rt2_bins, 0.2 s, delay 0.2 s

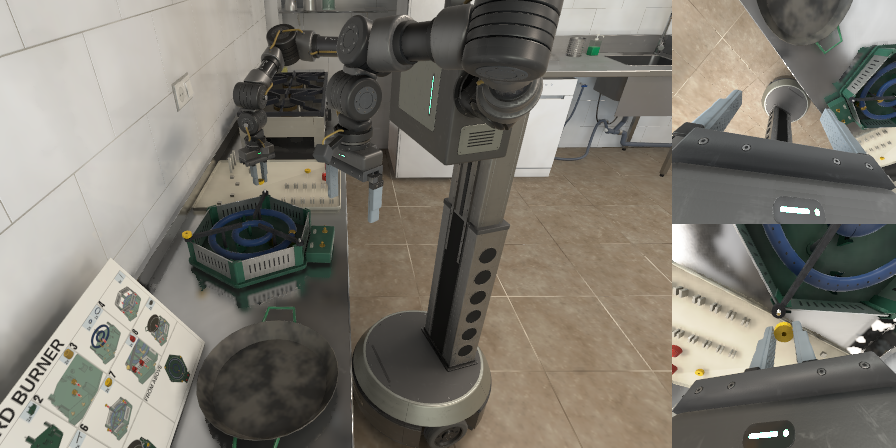R 537 -308 146, 0 -1 -100, 90 43 0, 24. L 418 323 384, 0 0 -100, 38 -93 0, 110. Base. Camera 643 986 790, -23 -81 -54, -96 28 -1

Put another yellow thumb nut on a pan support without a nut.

0 124 133 123 128 128 130 254 128 128 128 128 128 128 0 128 128 128
